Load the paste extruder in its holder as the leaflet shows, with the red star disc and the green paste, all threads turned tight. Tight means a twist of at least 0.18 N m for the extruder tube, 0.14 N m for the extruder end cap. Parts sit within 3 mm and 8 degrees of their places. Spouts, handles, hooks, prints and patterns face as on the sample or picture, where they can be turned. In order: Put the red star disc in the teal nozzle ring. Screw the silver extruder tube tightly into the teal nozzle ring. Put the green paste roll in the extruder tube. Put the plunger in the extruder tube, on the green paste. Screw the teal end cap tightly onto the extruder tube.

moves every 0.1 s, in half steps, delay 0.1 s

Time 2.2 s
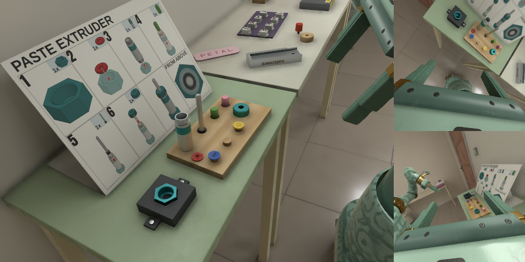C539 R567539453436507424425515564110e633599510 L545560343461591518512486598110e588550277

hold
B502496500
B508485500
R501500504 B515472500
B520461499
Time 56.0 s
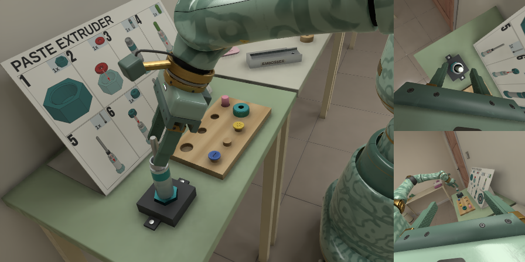C539 R563539483436507424425516565110e629598541 L480588349456589488470498596056e565520321

L568500558511468489500
L569510568511466489500e491490511
L566516573511466489500
L562522574511466487500
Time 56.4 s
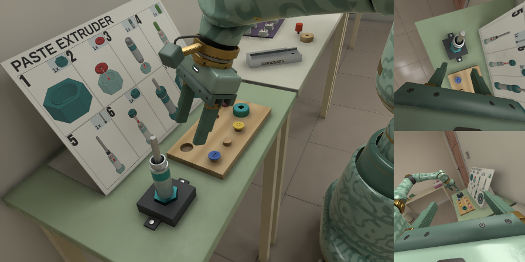C539 R563539483436507424425515565110e629598541 L494588361467593486448494585056e566517322

L561526577513466486500
L557528580513466488500
L553530581513466488500
L550532582513468488500
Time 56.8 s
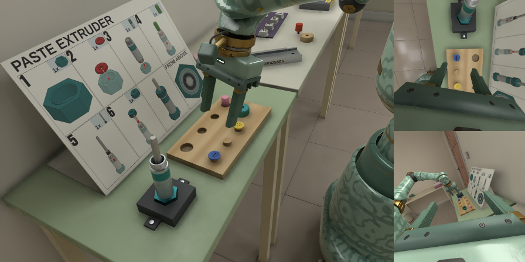C539 R563539483436507424425515565110e629598541 L506594377478597487428493569056e560514328

L546534583513468488500
L542536584513468488500e459516547
L540538584513466488500e459522547
L533538582513466488500e461528546
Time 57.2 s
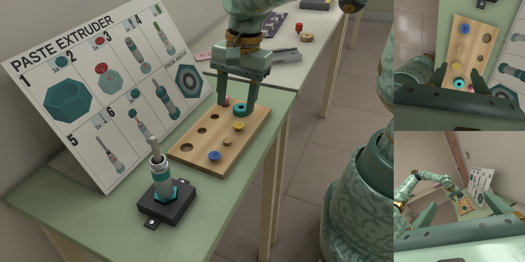C539 R563539483436507424425515565110e629598541 L516601394489599491413495549056e551515338

L525534576513468488500e465524547
L513530563513470488500e473526537
L505522546512474490500
L501514527509484493500
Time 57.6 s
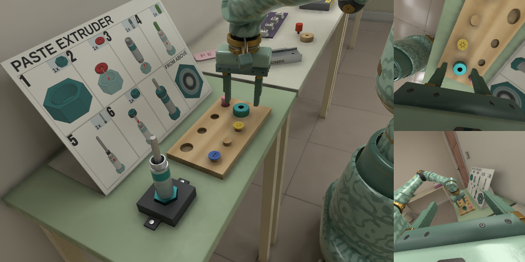C539 R563539483436507424425515565110e629599541 L520608408498600498404499528056e544520347

L501504510504494499500
hold
L500498500
hold
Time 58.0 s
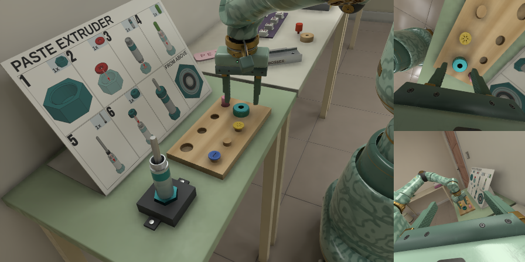C539 R563539483436507424425515565110e629599541 L520609411500600500403500523056e543522349

hold
hold
L499500498
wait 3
L502518499500500500494
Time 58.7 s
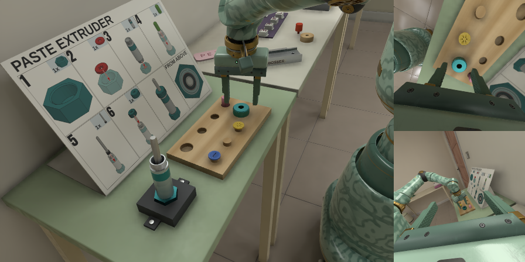C539 R563539483436507424425515565110e629599541 L520610410500600500403500523056e543522349

L499534498
L499534498
L500524500
hold
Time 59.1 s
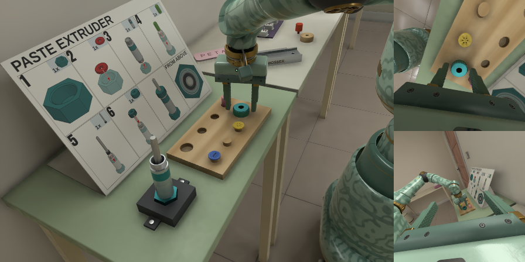C539 R563539483436507424425516565110e629599541 L520615410500600500403500523050e542525350

hold
hold
L502500499500500500484
hold
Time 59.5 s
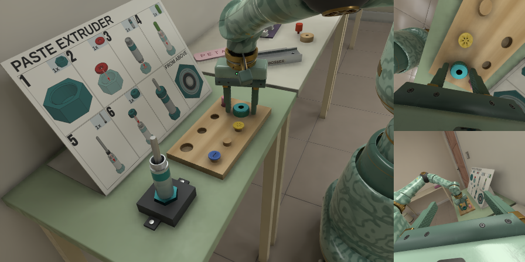C539 R563539483436507424425515565110e629599541 L520616410500600500403500523050e541525350

hold
hold
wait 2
L492482486500486500500
L481462470500470500500
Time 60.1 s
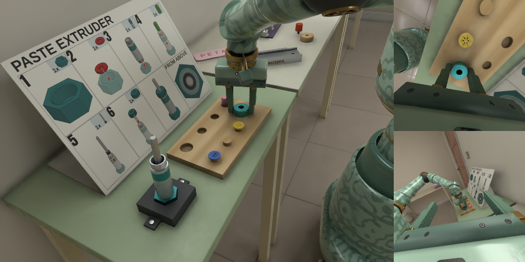C539 R563539483436507424425515565110e629599541 L520616410500600500403500522039e541525350

L470444452500462500500
L463436440500462500500
L459434433500462500500
L455436427500460500500
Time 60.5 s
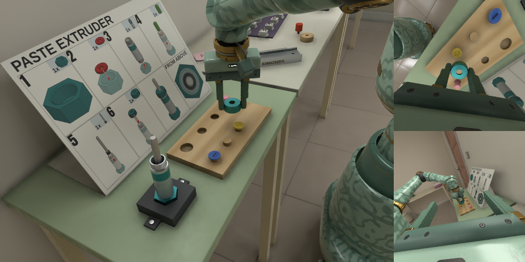C539 R563539483436507424425515565110e629599541 L513604399500600500400500496039e546521343

L454440425499460498500
L453442426499462498500
L453442426500462500500
L452444424498462501500
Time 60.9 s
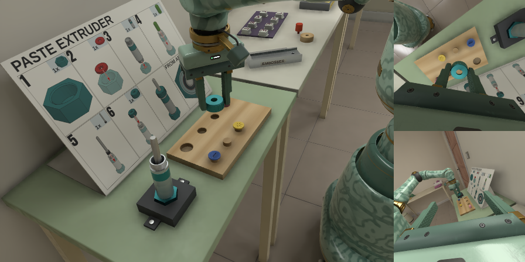C539 R563539483436507424425515565110e629599541 L503592384500600501406501467039e552518335

L451448422498460501500
L450452423498460501500e507496494
L448456419498462501500
L448462419500462500500
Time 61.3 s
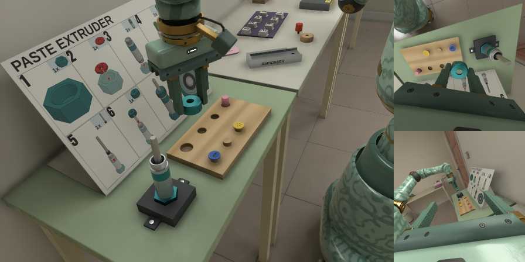C539 R563539483436507424425515565110e629599541 L492581368500600501419500442039e555516332

L449470421500460500500
L453482426498462501500
L460496438498464501500
L471504456498470501500
